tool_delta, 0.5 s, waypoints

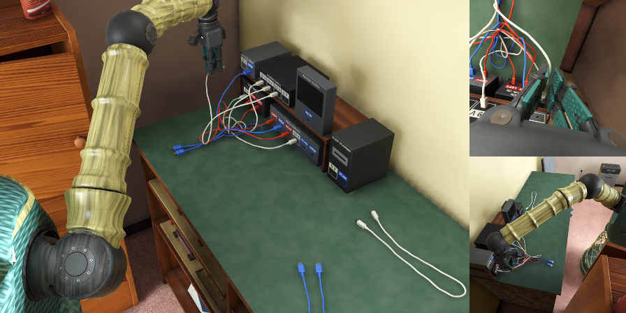R -95 863 1575, 6 100 3, -46 0 89, 10. Base. Camera 1862, -2 62 78, 100 3 0

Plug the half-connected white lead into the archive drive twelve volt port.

R436503523499499497490 B500500500
